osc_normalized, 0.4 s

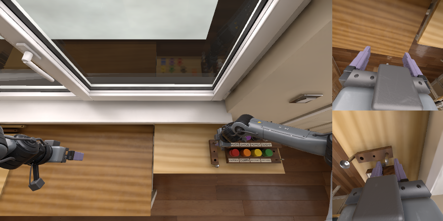R 364 -306 114, 0 0 -100, 100 0 0, 36. L 254 387 386, 0 0 -100, 0 -100 0, 94. Base. Head 0 69. Camera 216 0 986, 36 0 -93, 0 -100 0

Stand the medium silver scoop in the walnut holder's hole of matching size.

[-0.004, -0.002, -0.136, 0.000, 0.000, 0.000, 0.23, 0.000, 0.000, 0.000, 0.000, 0.000, 0.000, -1.00, 0.000, 0.000, 0.000, 0.000, 0.000]
